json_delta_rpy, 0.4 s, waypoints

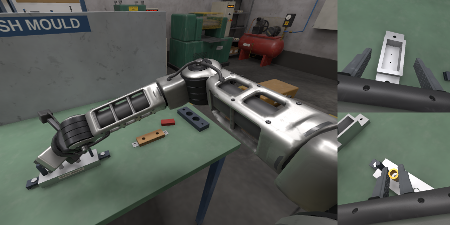R 524 110 955, 52 51 -68, 70 -71 1, 18. L 538 361 952, 76 -11 -64, -14 -99 0, 84. Base. Camera 116 -44 1316, 70 -41 -58, -50 -86 0

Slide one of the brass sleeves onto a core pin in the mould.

{"right": {"position": {"x": 0.0, "y": 0.0, "z": -3.1}, "grip": 0.01}, "left": {"position": {"x": -0.1, "y": 0.0, "z": -0.1}}, "base": {"forward": -0.1, "left": 0.1, "turn_left": 0.0}}
